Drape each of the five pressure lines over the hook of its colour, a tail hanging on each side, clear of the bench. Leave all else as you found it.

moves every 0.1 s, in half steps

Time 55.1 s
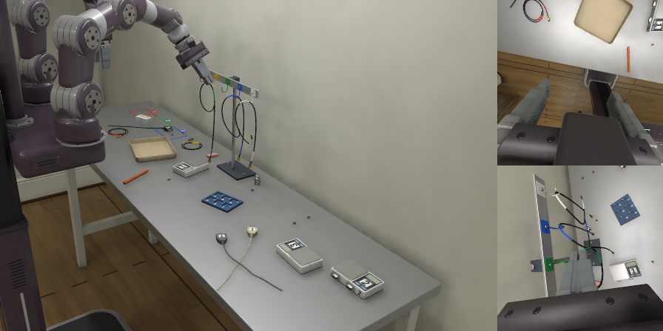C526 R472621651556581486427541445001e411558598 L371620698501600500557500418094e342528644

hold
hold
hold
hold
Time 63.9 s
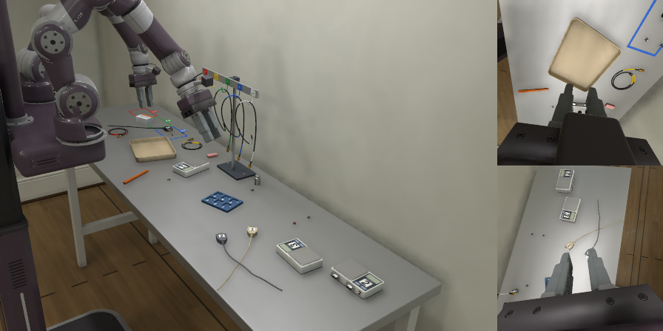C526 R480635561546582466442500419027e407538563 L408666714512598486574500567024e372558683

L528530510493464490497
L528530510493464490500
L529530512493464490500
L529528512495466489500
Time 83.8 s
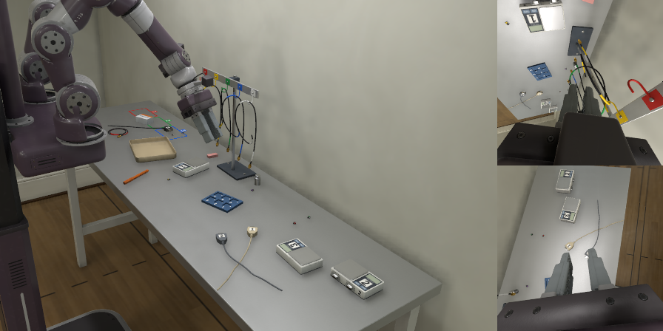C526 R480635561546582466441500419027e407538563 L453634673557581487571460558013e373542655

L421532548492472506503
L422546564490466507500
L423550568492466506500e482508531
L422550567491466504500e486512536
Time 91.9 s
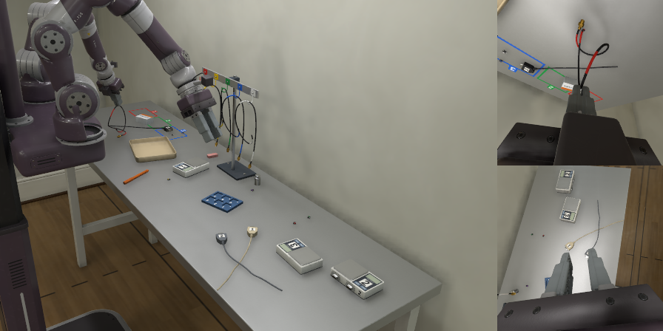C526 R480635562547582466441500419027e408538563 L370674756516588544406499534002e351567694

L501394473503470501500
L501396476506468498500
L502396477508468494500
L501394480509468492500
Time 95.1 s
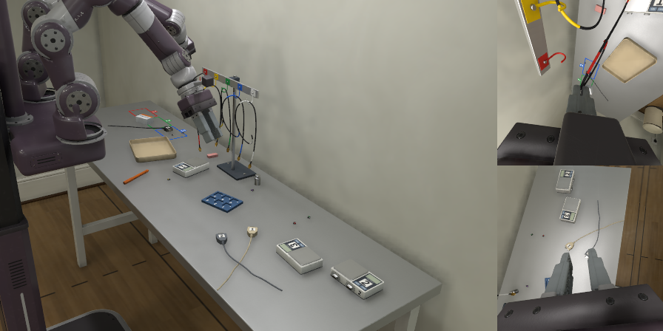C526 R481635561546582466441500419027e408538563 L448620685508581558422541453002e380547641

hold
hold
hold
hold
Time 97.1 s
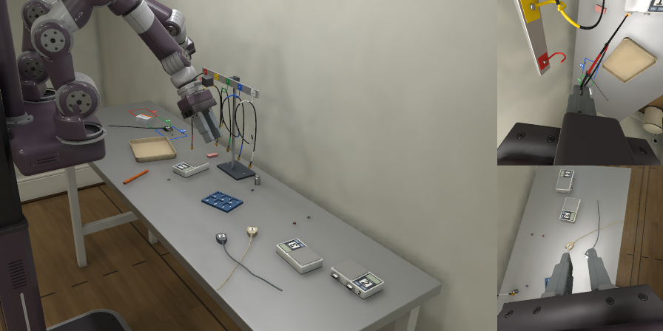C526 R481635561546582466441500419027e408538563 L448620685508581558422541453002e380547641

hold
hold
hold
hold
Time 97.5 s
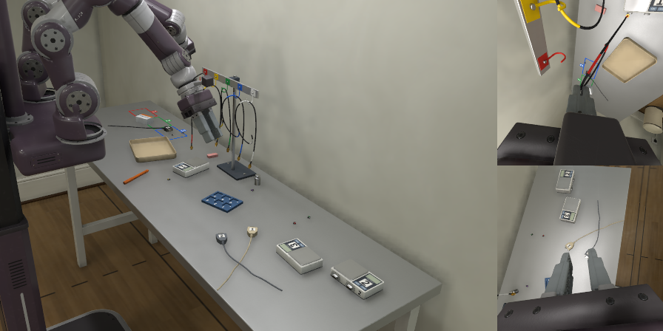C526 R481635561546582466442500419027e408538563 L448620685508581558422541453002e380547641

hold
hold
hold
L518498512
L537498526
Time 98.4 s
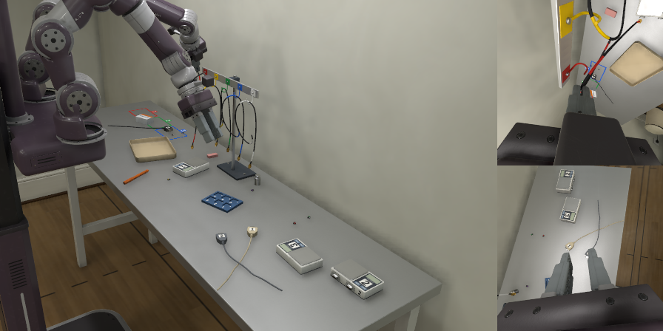C526 R481635561546582466442500419027e408538563 L458621692507582557422540452002e389553645

L508506523
L488514525
L479520523
L478526517
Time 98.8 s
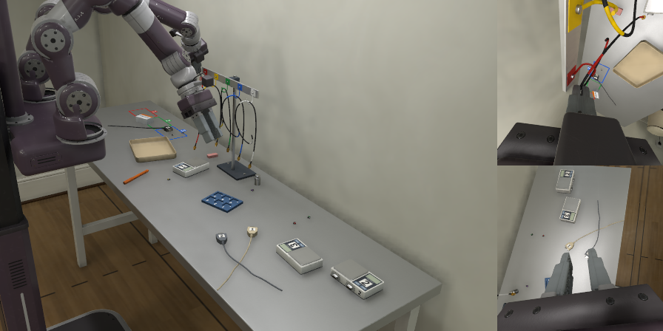C526 R481635561546582466442500419027e408538563 L458624697508581558422541453002e389555648

L478530510
L481532503
L482532498
L483532497
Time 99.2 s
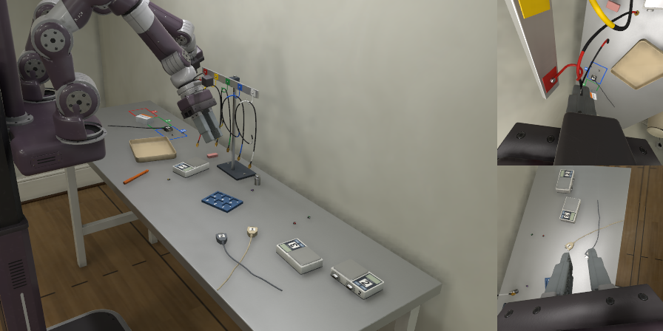C526 R481635561546582466441500419027e408538563 L454631699508581558422541453002e388556648

L484534494
L484534494
L484534494
L484532494500500500510
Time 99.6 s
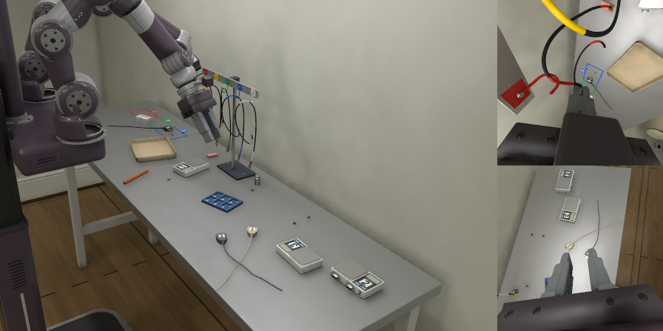C526 R481635561546582466441500419027e408538563 L451639697508581558422541453002e388557648

L487520494500500500507
L492506496
L496500498500500500505
hold
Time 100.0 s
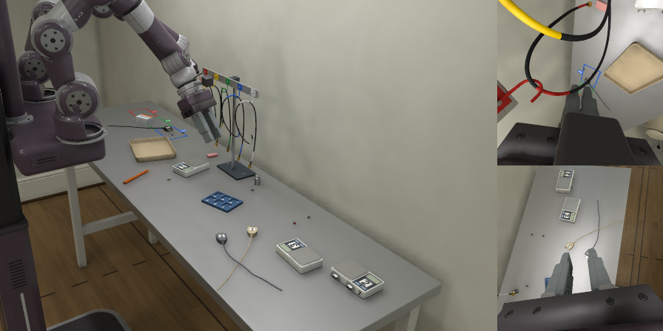C526 R480635561546582466442500419027e408538563 L450642697508581558422541453014e388558648

L497498499
hold
hold
hold
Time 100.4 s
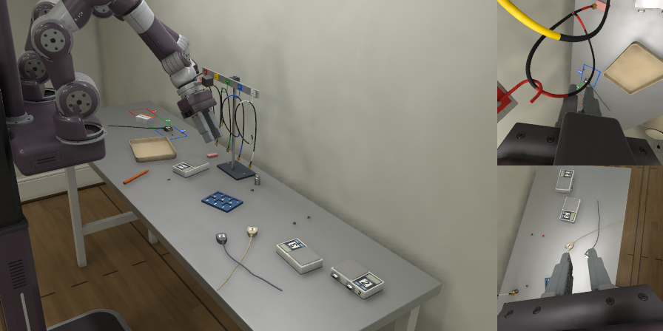C526 R481635561546582466442500419027e408538563 L450642696507581558422541453013e388558648

hold
L496498501
L494498499
hold
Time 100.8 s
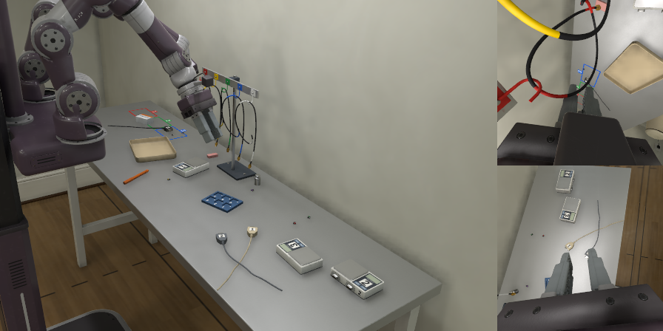C526 R481635561546582466442500419027e408538563 L449642696507581558422541453013e388558648

hold
hold
hold
hold
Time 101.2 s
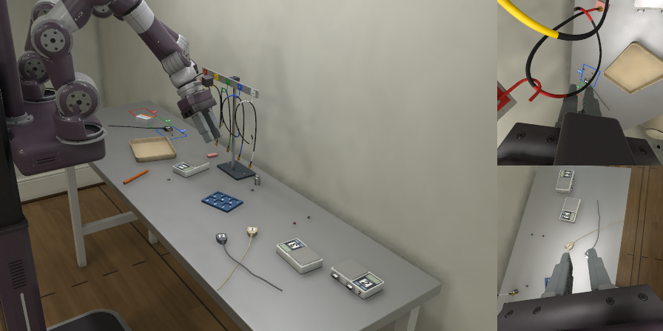C526 R481635561546582466442500419027e408538563 L449642696507581558422541453013e388558648

hold
hold
hold
hold
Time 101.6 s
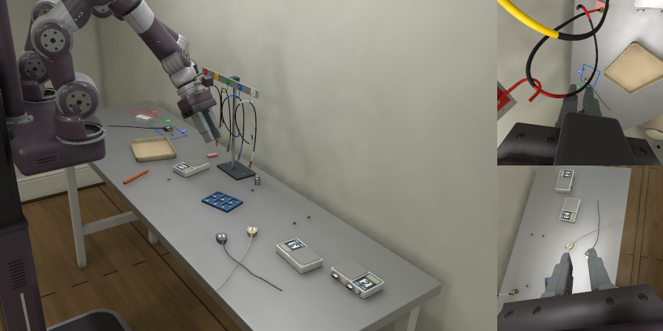C526 R481635561546582466442500419027e408538563 L449642696507581558422541453013e388558648

L489480495
L479462487
L466456477
L451460470500500500520
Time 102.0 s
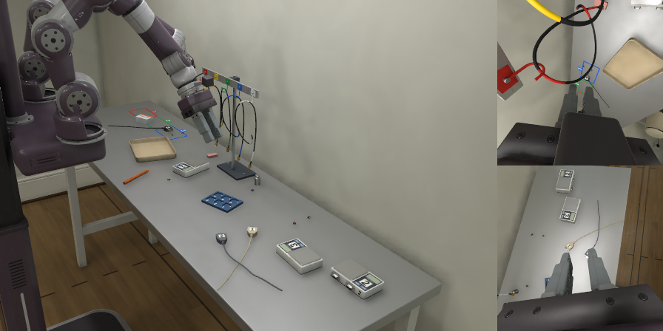C526 R481635561546582466441500419027e408538563 L446636694508581558422541453013e383553646

L442464460
L436468454500500500536
L432472449
L433474446499498503531
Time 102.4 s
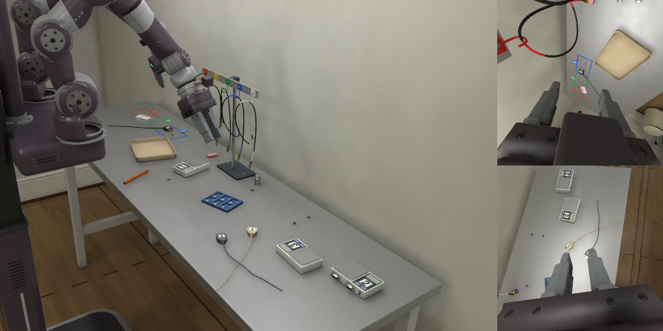C526 R480635561546582466441500419027e408538563 L433628684509581558422542454064e370544640

L432476445
Re500502500 L434478448e446464481
L457486468
L483494489
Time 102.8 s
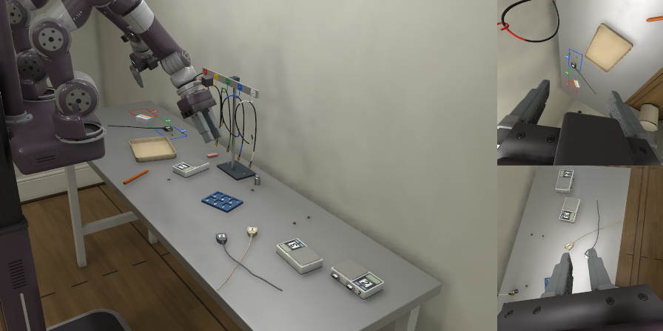C526 R480635561546582466441500419027e408538563 L421624674509581559422542454094e359538636

hold
hold
hold
hold
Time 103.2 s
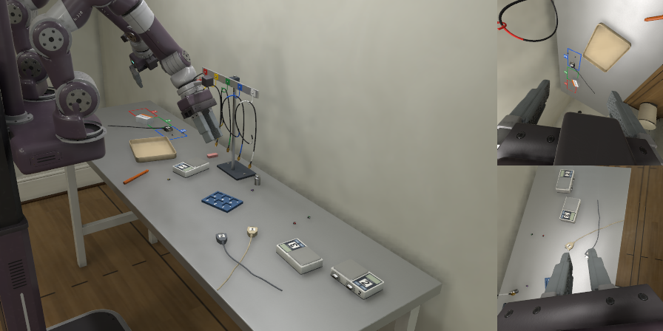C526 R481635561546582466442500419027e408538563 L421624674507581558422541453094e359538636

hold
hold
hold
hold
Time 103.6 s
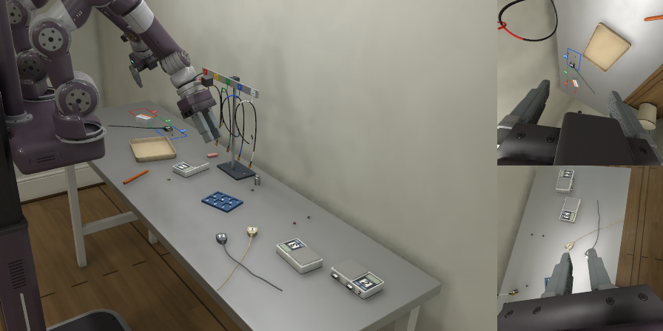C526 R480635561547582466442500419027e408538563 L421624674507581558422541453094e359538636

hold
hold
hold
hold
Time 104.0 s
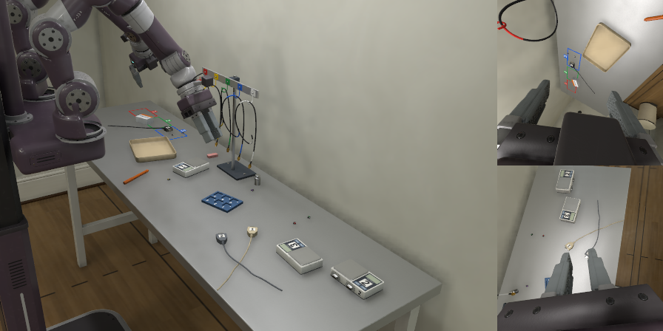C526 R480635561546582466442500419027e408538563 L421624674507581558422541453094e359538636

hold
hold
hold
hold
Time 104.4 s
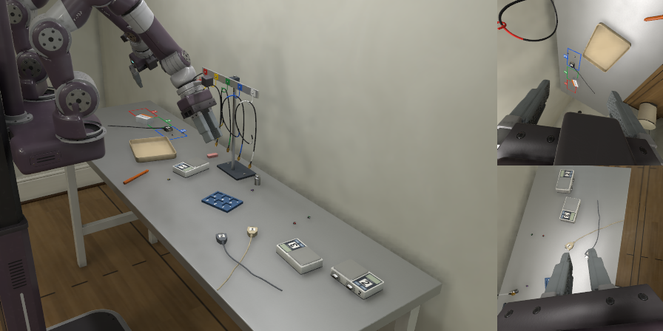C526 R480635561546582466442500419027e408538563 L421624674507581558422541453094e359538636

done
